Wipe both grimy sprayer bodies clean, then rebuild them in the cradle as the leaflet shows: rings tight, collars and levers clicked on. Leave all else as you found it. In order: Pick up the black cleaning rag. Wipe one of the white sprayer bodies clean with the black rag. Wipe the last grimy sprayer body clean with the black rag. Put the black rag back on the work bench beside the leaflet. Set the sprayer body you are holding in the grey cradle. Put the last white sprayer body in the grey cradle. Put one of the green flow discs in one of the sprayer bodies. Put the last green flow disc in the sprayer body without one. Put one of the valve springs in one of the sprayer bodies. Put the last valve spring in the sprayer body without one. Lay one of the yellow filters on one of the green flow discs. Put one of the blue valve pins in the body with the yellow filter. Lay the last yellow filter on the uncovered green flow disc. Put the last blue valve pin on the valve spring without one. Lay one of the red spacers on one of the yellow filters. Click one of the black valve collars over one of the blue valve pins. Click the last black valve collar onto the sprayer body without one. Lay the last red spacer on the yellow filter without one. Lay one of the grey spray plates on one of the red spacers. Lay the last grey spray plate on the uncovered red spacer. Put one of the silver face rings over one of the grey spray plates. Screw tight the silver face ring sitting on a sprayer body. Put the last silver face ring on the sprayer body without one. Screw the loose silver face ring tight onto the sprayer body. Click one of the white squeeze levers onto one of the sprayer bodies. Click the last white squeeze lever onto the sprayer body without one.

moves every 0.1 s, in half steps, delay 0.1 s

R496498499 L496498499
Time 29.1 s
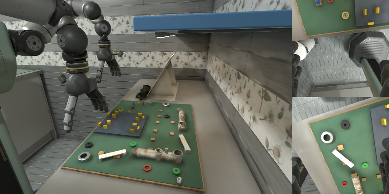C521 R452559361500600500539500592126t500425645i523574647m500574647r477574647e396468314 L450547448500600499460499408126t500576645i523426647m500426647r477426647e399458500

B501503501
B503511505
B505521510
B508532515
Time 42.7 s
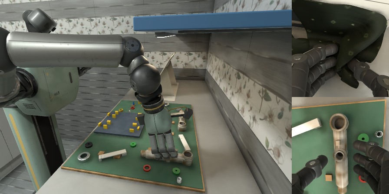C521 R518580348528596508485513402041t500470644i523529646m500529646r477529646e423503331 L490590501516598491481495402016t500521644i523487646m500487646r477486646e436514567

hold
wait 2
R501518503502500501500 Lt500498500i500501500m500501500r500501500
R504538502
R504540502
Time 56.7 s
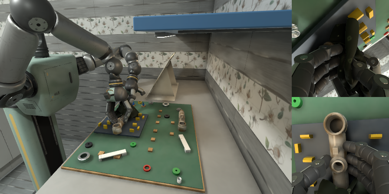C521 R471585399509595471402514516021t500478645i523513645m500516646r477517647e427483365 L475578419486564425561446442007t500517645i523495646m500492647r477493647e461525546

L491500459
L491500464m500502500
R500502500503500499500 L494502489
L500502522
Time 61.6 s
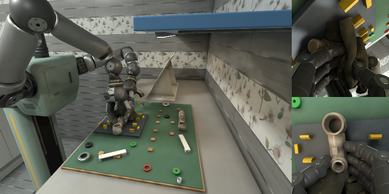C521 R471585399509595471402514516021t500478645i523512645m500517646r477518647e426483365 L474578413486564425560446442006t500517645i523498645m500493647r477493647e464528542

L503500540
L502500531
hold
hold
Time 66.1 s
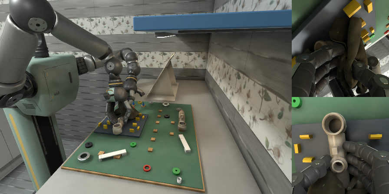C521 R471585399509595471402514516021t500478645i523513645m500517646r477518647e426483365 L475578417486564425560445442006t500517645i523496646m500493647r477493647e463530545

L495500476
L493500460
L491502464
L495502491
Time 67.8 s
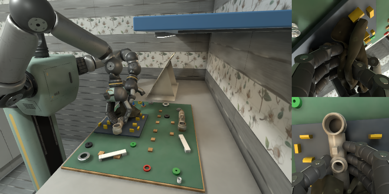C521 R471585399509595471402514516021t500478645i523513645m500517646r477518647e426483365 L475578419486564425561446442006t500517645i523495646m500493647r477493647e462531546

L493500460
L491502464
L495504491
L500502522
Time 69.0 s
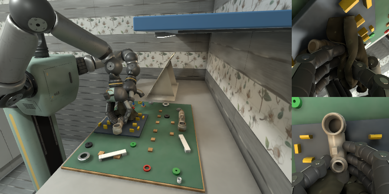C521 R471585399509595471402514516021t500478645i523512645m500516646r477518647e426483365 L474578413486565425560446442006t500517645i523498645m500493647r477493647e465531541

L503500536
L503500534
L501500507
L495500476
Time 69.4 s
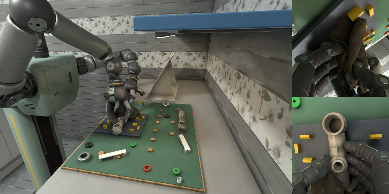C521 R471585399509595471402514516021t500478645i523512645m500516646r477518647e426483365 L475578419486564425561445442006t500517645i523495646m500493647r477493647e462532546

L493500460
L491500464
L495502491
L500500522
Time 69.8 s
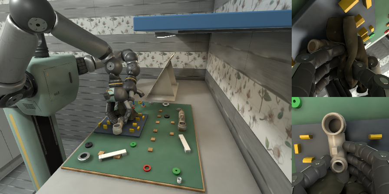C521 R471585399509595471402514516021t500478645i523512645m500516646r477518647e426483365 L474578413486565425560446442006t500517645i523497645m500493647r477493647e465532541

L503500536
L505500536
L504500523
hold
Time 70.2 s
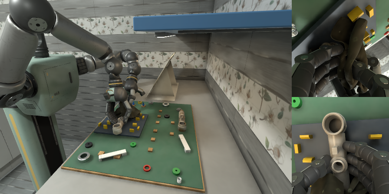C521 R471585399509595471402514516021t500478645i523512645m500516646r477518647e426483365 L475578420486564425561445442006t500517645i523495646m500493647r477493647e461533547

hold
hold
L496498488
L492500471
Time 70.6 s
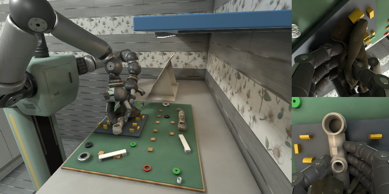C521 R471585399509595471402514516021t500478645i523512645m500516646r477518647e426483365 L475578419486564425561445442006t500517645i523495646m500493647r477493647e462533546

L491502458
L489502452
L491506470
L498504506
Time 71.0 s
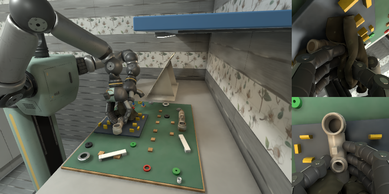C521 R471585399509595471402514516021t500478645i523512645m500516646r477518647e427483365 L474578412486565425561446442006t500517645i523498644m500493647r477493647e465533540

L500504526499500502500
L502502538
L501502524
L497502492
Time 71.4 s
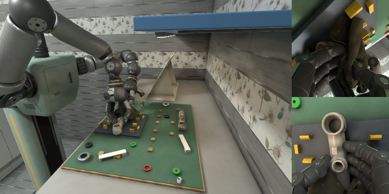C521 R471585399509595471402514516021t500478645i523512645m500516646r477518647e426483365 L475578417486564425561446442006t500517645i523496646m500493647r477493647e463533544

L494502467
L491502458
L492504473
L497502507
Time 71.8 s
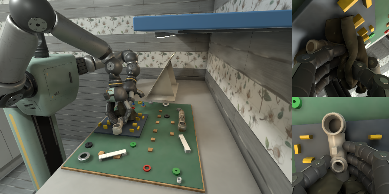C521 R471585399508595471402514516021t500478645i523512645m500516646r477518647e426483365 L474578412486565425561446442006t500517645i523498644m500493647r477493647e466533540

L499502528
L502502538
hold
L497500492
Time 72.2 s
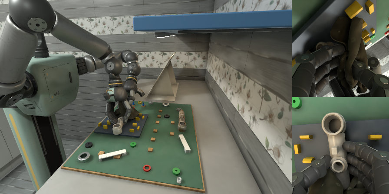C521 R471585399509595471402514516021t500478645i523512645m500516646r477518647e426483365 L475578418486564425561446442006t500517645i523495646m500493647r477493647e463534545

L494500467
L491502458
hold
L497502507
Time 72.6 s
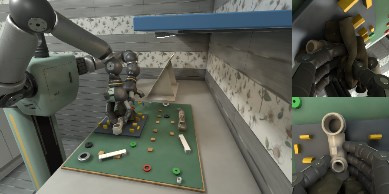C521 R471585399508595471402514516021t500478645i523512645m500516646r477518647e426483365 L474578412486565425561446442006t500517645i523498645m500493647r477493647e466533540

L499502528
L502500538
L502500531
hold
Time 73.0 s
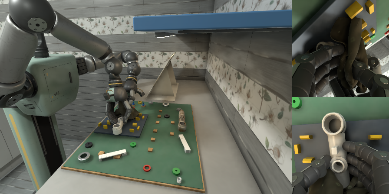C521 R471585399509595471402514516021t500478645i523512645m500516646r477518647e426483365 L475578418486564425561446442006t500517645i523495646m500493647r477493647e463534545

L499500502
hold
hold
L497500490
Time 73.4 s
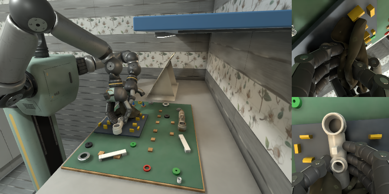C521 R471585399509595471402514516021t500478645i523512645m500516646r477518647e426483365 L475579419485564425561446442006t500517645i523495646m500493647r477493647e462534546

L495500474
L492502462
L489504459
L491504475
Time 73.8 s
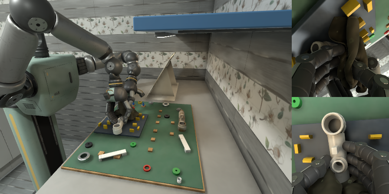C521 R471585399509595471402514516021t500478645i523512645m500516646r477518647e427483365 L474578413486564425561446442006t500517645i523499644m500493647r477493647e466534540

L495502507
L498502527
L502502538
hold
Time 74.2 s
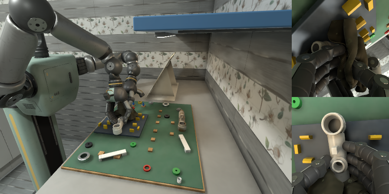C521 R471585399509595471402514516021t500478645i523512645m500516646r477519647e426483365 L474578416486564425561446442006t500517645i523498645m500493647r477493647e465534542

L497502490
L492502467
L489502459
L490504466
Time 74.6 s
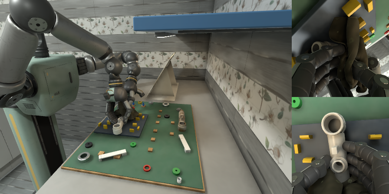C521 R471585399509595471402514516021t500478645i523512645m500516646r477519647e426483365 L474578413486564425561446442006t500517645i523499644m500493647r477493647e466535540

L492504482
hold
hold
L498492521
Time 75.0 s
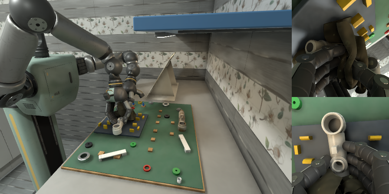C521 R471585399508595471402514516021t500478645i523512645m500516646r477519647e426483365 L474578412486565425561446442006t500517645i523498644m500493647r477493647e466534539

L505476552
L510448556
L507420546
L508398544e473454528
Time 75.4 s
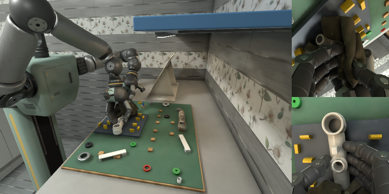C521 R471585399509595471402514516021t500478645i523512645m500516646r477518647e426483365 L476568422486564425561446442006t500517645i523495646m500493647r477493647e461531548

L510384549
L515390569
R500498500500498500500 L516412587
R500480500502492501500 L520442594
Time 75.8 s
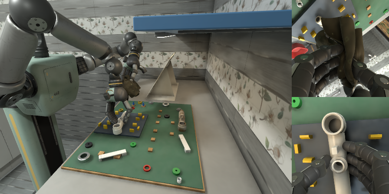C521 R471585399508595471402513516021t500478645i523512645m500516646r477518647e427483365 L479546438486564425561446442006t500517645i523495646m500493647r477493647e452523556

R507462492504482502500 L519472592
R531466461505460504500 L514490573
R558482427507438505500 L507498551
R572494408507428505500 L504502523
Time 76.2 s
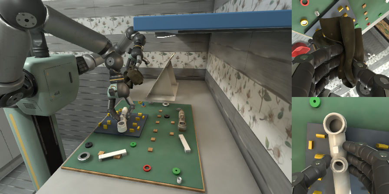C521 R479579392513597478401510487021t500478645i523513645m500517646r477518647e421481356 L482542455486564425561446442006t500517645i523495646m500493647r477493647e445523563

R576498404503426503500e488526430
R576498404502426501500e496544425
R575498406501426498500e501556425
R574498403500426496500e503558434
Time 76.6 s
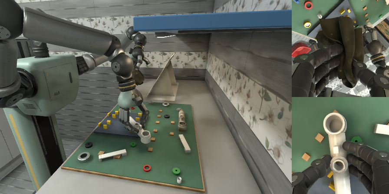C521 R494579374519597488418509443021t500478645i523513645m500517646r477518647e419486344 L483542455486564425561446442006t500517645i523495646m500493647r477493647e445523564

R574502405498426495500e505558446
R565518421497426492500e509558456
R556534437496428490500e511558461
R534542464497452492500e513552473
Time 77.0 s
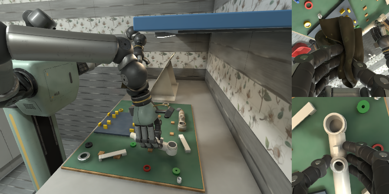C521 R511583354527596501468511406021t500478645i523513645m500517646r477518647e420502330 L483542455486564425561446442006t500517645i523495646m500493647r477493647e445523564

R513538490498478495500
R501520503
hold
hold
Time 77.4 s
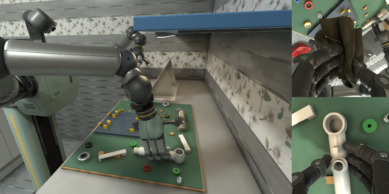C521 R513588352529596503477510403021t500478645i523513645m500517646r477518647e421506327 L483542455486564425561446442006t500517645i523495646m500493647r477493647e445523564

hold
hold
hold
hold
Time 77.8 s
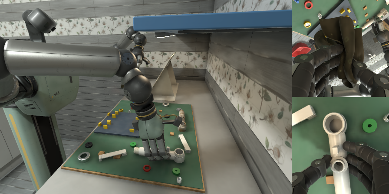C521 R513588352530595503477510403021t500478645i523513645m500517646r477518647e421506327 L483542455486564425561446442006t500517645i523495646m500493647r477493647e445523564

hold
hold
hold
hold
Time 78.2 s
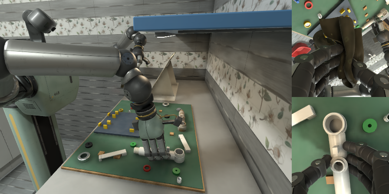C521 R513588352530595503477510403021t500478645i523513645m500517646r477518647e421506327 L483542455486564425561446442006t500517645i523495646m500493647r477493647e445523564

hold
hold
hold
hold
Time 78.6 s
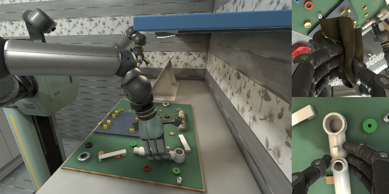C521 R513588352530595503477510403021t500478645i523513645m500517646r477518647e421506327 L483542455486564425561446442006t500517645i523495646m500493647r477493647e445523564

hold
hold
hold
hold
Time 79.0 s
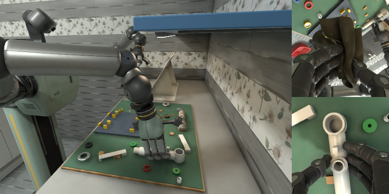C521 R513588352530595503477510403021t500478645i523513645m500517646r477518647e421506327 L483542455486564425561446442006t500517645i523495646m500493647r477493647e445523564

hold
hold
hold
hold
hold
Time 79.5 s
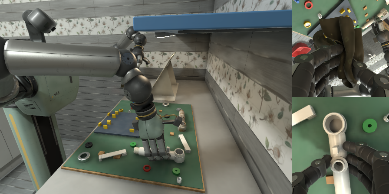C521 R513588352530595503477510403021t500478645i523513645m500517646r477518647e421506327 L483542455486564425561446442006t500517645i523495646m500493647r477493647e445523564

hold
Rt500507498i500497499m500496499r500495499
R497498503t500501500i500499500m500499500r500499500
R497496503t500499500i500501500m500501500r500501500
R497494501
R496492500t500499500i500502500m500501500r500501500
R496488500i500502500m500501500
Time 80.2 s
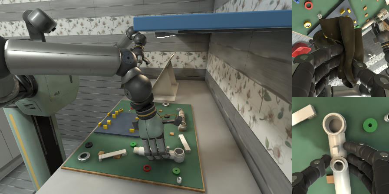C521 R513587352529596503477510403025t500476645i523514645m500518647r477520647e421506327 L483542455486564425561446442006t500517645i523495646m500493647r477493647e445523564

R494472500500502500500t500496500i500505500m500504500r500504500
R495456507504512500500t500495500i500510501m500507500r500505500
R510454534513540499500
R527462567522568498500t500499500i500507501
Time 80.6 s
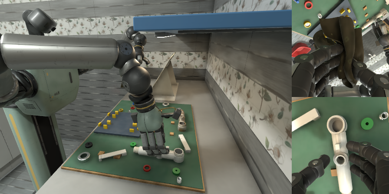C521 R514580355530595504464515408034t500472645i523522646m500524647r477524647e421503329 L483542455486564425561446442006t500517645i523495646m500493647r477493647e445523564

R540480592529580499500r500501499
R550494605531582498500
R555498609531584498500
R553498608531582498500
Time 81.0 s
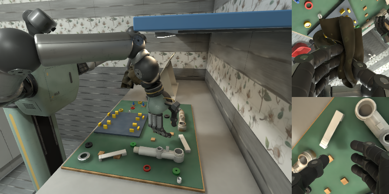C521 R525577378534594505419532451035t500472645i523525647m500525647r477525646e433506341 L483542455486564425561446442006t500517645i523495646m500493647r477493647e445523564

R551498607534582497500
R549500602534578497500
R541504586527564498500
R529506562520546499500
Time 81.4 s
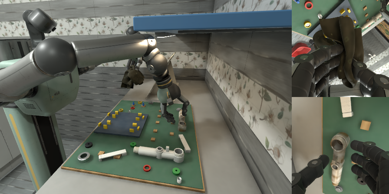C521 R536578400538592506408537510035t500472645i523525647m500525647r477525646e444512359 L483542455486564425561446442006t500517645i523495646m500493647r477493647e445523564

R514502529512522498500
R501500507
R497498497
R497498497500500500500
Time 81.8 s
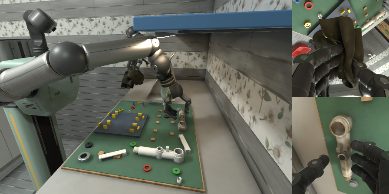C521 R538579404539592507410537521035t500472645i523525647m500525647r477525646e445513362 L483542455486564425561446442006t500517645i523495646m500493647r477493647e445523564

R498498499
hold
hold
hold
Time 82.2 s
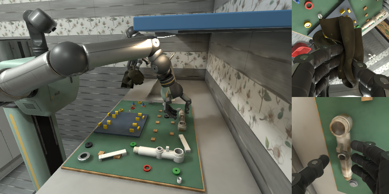C521 R538579404539592506410537522035t500472645i523525647m500525647r477525646e445513362 L483542455486564425561446442006t500517645i523495646m500493647r477493647e445523564

hold
hold
hold
hold
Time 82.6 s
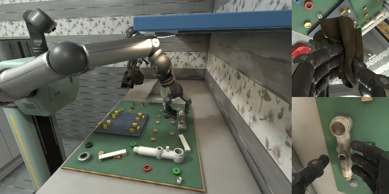C521 R538579404539592506410537522035t500472645i523525647m500525647r477525646e445513362 L483542455486564425561446442006t500517645i523495646m500493647r477493647e445523564

hold
R501520498
R507540499500502500500
R507542499
